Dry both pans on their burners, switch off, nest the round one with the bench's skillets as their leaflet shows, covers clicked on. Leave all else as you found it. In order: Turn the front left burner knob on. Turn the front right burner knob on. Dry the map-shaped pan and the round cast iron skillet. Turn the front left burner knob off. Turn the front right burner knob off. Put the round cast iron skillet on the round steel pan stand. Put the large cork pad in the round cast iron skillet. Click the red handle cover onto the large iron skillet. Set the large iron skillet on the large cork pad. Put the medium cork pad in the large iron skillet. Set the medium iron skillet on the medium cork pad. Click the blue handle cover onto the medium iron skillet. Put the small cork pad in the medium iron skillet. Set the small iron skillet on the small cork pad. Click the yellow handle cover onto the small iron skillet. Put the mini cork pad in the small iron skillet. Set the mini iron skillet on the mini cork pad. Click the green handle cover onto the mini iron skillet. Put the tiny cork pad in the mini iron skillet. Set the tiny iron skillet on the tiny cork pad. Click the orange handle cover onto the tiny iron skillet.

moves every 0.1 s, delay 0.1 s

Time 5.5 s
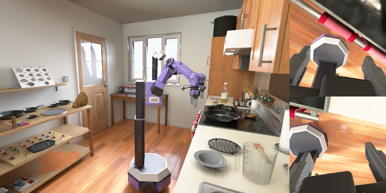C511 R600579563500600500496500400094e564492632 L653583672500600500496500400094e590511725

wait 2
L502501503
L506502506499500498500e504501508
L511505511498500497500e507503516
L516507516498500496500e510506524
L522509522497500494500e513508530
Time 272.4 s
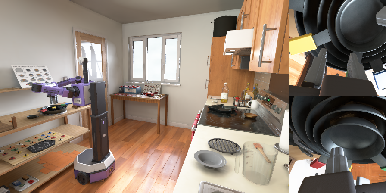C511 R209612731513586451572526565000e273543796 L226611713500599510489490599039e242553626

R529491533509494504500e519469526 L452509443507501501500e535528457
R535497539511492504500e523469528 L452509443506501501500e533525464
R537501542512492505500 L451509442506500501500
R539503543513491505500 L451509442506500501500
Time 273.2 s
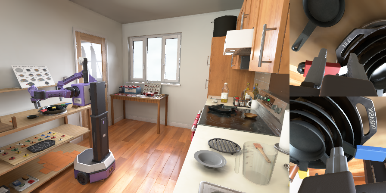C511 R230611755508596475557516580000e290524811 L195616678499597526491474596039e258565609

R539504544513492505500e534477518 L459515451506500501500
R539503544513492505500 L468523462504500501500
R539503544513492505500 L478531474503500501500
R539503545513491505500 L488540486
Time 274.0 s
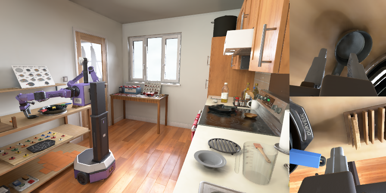C511 R251613779499600499543502590000e310512820 L183632663498595532492468594039e258567609

hold
hold
hold
hold
hold
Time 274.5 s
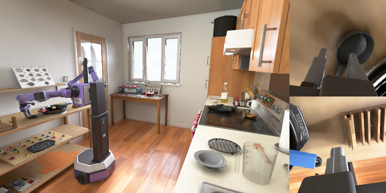C511 R252613779500600500543500590000e310512819 L183633663498595532492468594039e258568609

R500500501 L501500501
L502500501
hold
hold
hold
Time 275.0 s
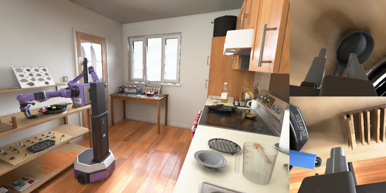C511 R252613780500600500543500590000e310512819 L183633664498595532492468594039e258568609

R503505507500500500530 L500500500500500500486
R506510513500499500500
R509514519
R509517520501499500500
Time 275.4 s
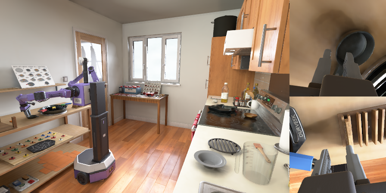C511 R253614782500600500542500591030e310513820 L183633664498595532492468594025e258568609

R508520517
R506524513
R504528507e489509503
R502530504
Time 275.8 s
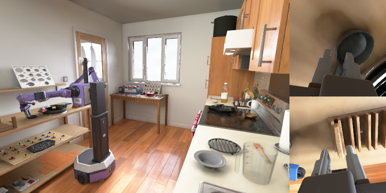C511 R255622787500600501542499591030e310515823 L183633664498595532492468594025e258568609

R501523502
hold
L500499500
hold
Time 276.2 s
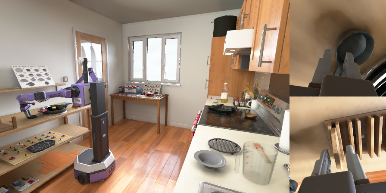C511 R255628788500600501542499591030e307517823 L183633664498595532492468594025e258568609

hold
hold
R500500500500499500470
hold
hold
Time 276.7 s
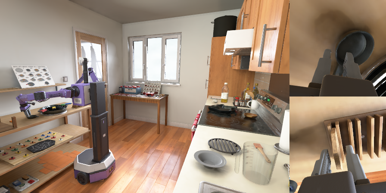C511 R255628788500600501542499591018e307517823 L183633664498595532492468594025e258568609

R500500500500500500500
R501497501 L500501501
R500480501 L500508503
R500461500 L500516505
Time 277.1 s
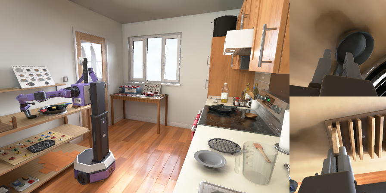C511 R255627787500600500542500591007e307516823 L183633664498595532492468594025e258568609

R498448498499500501500e530488507 L500522507
R495446494496500502500 L500524508
R487454487491500504500 L500518506
R479463480486500506500
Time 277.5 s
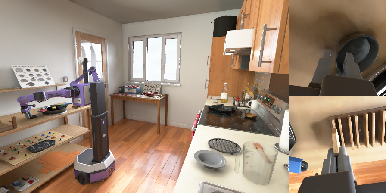C511 R254611786498600497542504591007e316513825 L183640666498595532492468594025e256568610

R472472474482500507500
R468478469479500509500
R466482467478500510500e492521520
R465484466477500511500
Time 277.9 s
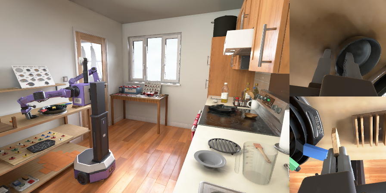C511 R246604778491598480541522589007e317515829 L183641666498595532492468594025e256568610

R465486466477501511500
R465489465477501511500
R467494464478501511500
R469500462479500510500 L500500500
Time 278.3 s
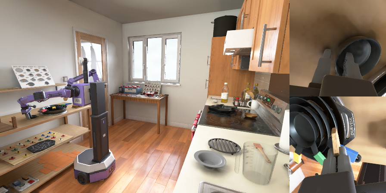C511 R235600768480588458537547580007e313522834 L183641666498595532492468594025e256568610

R473507460480500510500
R475513458480500510500
R477518456480501509500e470538505
R478521455481501509500e469543504
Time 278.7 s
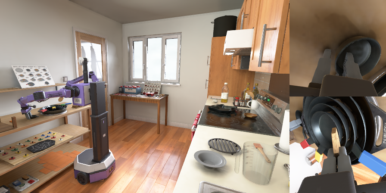C511 R226602755472575440531566568007e305530836 L183641666498595532492468594025e256568610

R479523455481501509500e468547501
R480524456482501509500e469549498
R482524461486500507500e472545495
R485524467490500505500
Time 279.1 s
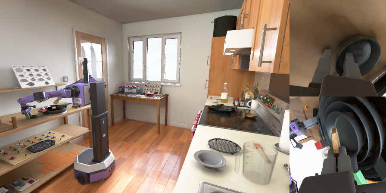C511 R219610740465558426525582552007e293547836 L183641666498595532492468594025e256568610

R488523474494500503500
R491523479 L500500500
R495520485
R497517491
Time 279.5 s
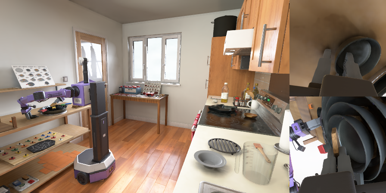C511 R215617733464553423523585548007e287555833 L183641666498595532492468594025e256568610

hold
hold
hold
hold
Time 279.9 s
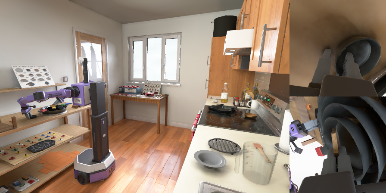C511 R215619732464553423522585548007e286557832 L183641666498595532492468594025e256568610

R500501500
hold
R500500500500500500521 L500500500500500500475
hold
hold
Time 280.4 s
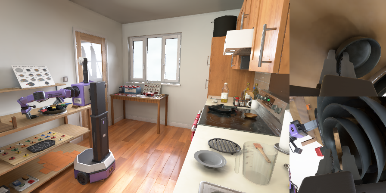C511 R215620731464553423522585548028e286557832 L183641666498595532492468594006e256568610

hold
R501500501501500500500 L500498500
R503498504505500498500 L499492500
R505496509510500495500 L497486500
R506492513512500495500 L491482499
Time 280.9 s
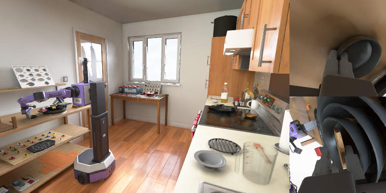C511 R215619732465555425523583550028e286553830 L182641666498595531492469595006e256568610

R507490515511500495500 L484482498
R508487515 L478480498
R507484515504500498500 L476478499
R507474516 L480472502
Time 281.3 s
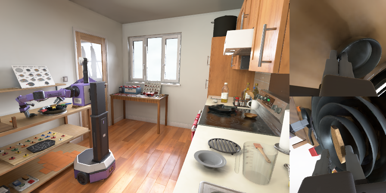C511 R217617736467564431527577558028e287544828 L178636666498595532492468595006e253567612

R508465516 L487465505
R509457517 L492459508
R509455516 L496458509e497494503
R507466512 L498468507
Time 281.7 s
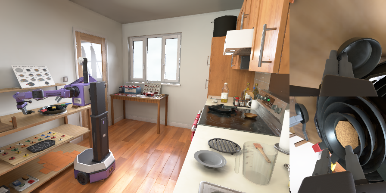C511 R220606741467565432528576559028e296537833 L173625667498595532492468595006e250564615

L499481504
hold
hold
hold
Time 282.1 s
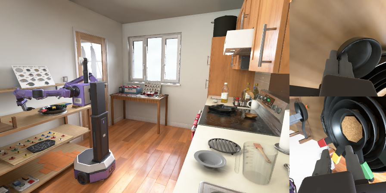C511 R221599744467565432528576559028e298535834 L173619668498595531492468595006e250563615

hold
hold
hold
R499497512500500500472e506506509 L513488515
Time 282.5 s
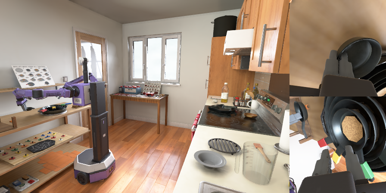C511 R221599744468565432528576559028e298535834 L172619668498595531492468595006e250563615

R498495524e511509515 L526479530
R498492534e516511519 L537475543
R498491539e517511519 L541479548
R498491540e518510518 L541487549
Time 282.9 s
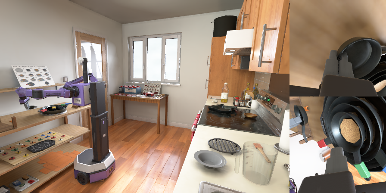C511 R220598751468565432528576559000e302538839 L180614677497595531492468595006e252562614

R496492539e517510516 L540493549
R496492538e517509515 L540498549
R497492536e515509513 L540499549
R498494527 L540499550
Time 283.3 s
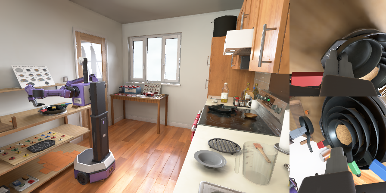C511 R219595763468565431528576559000e308541844 L192612692497595531492469595006e251561614

R500497516 L540500550
L540500549
L538501547
L536503544
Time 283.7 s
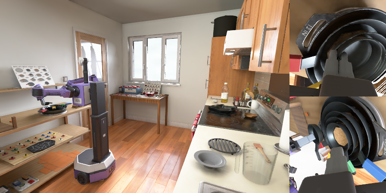C511 R219594768468565431527576559000e309542845 L204612708497595531492469595006e247559618

L532507539
L523515528e488501513
L514523517
L507525508
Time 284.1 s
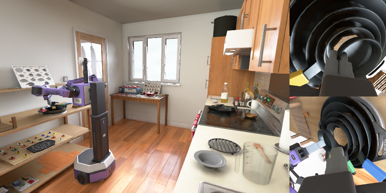C511 R219594768468565431528576559000e309542845 L213614719497595531492469595006e244557623

L503523502
L501517500
L501511500
hold
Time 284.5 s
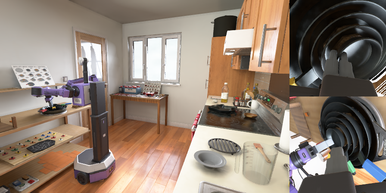C511 R219594768468565432528576559000e309542845 L214623720498595531492468595006e242559624

hold
hold
hold
hold
L500501500500500500510
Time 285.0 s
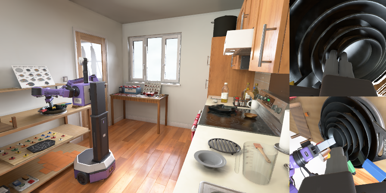C511 R219594768468565432528576559000e309542845 L215624720498595532492468594006e242560624

L500500500500500500506
hold
hold
L500499499
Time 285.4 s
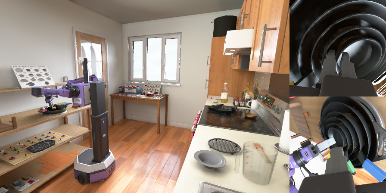C511 R219594768468565432528576559000e309542845 L215624721498595532492468594012e242560624

L501489496
L501478493
L500465492
L498460490500498500500
R499500498501499500500 L487466482498493499500
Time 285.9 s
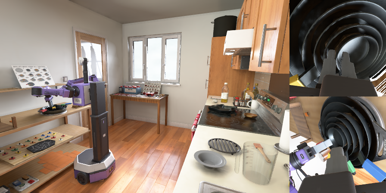C511 R219594768468565432528576559000e309542845 L215617719497595532492468594012e244557622

R498502494502497500500 L475477471496487497500e509499490
R496505484504493499500 L464490460495482496500
R494508475506489499500 L457498452494478495500
R493509468507486499500 L454502448493476495500
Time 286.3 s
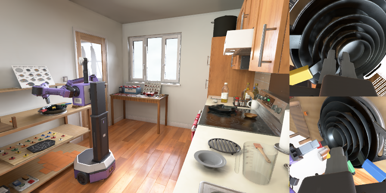C511 R219594767470566432526575561000e307541844 L209609712496596529481471594012e246557620

R493510465507485499500 L453503447493475495500
R493510465507484499500 L453504448493475496500
R493511465508484499500 L453504448493475496500
R493510465508484499500 L453504447493475496500
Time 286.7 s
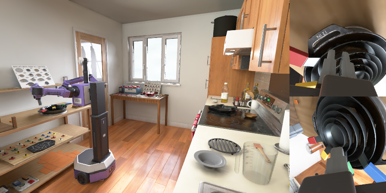C511 R216597756481572433517569570000e297541836 L194610695495598521456479587012e248557618

R493511465508484499500 L453504447492475496500e493499507
R493510466508484499500 L453504447492475496500e490500510
R493510466508484499500 L453504447492475496500
R493511468508485499500e472510461 L454505448493476496500
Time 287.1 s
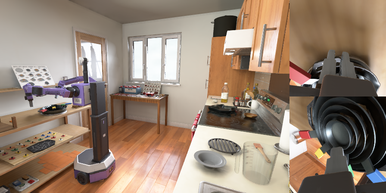C511 R214601744495579438503562579000e284542822 L177612677496599511431489571012e246557620

R494513469507486499500 L455506448493476496500
R494515473506487500500 L458509450494479497500
R495518477505489500500 L462513453494481497500
R496523483504492500500 L468521457495486498500
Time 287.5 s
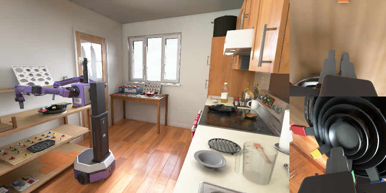C511 R212605736504583444492556582000e278544813 L165613663499600505416496555012e242556625

R498525489503495500500 L473527460496490499500
R499520494 L478535463
L482537467
L488529476
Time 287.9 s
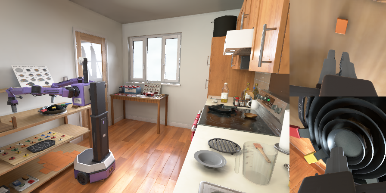C511 R211612731509585448486553584000e274549806 L155622649501600501410501543012e236560632

L493517487
hold
hold
hold
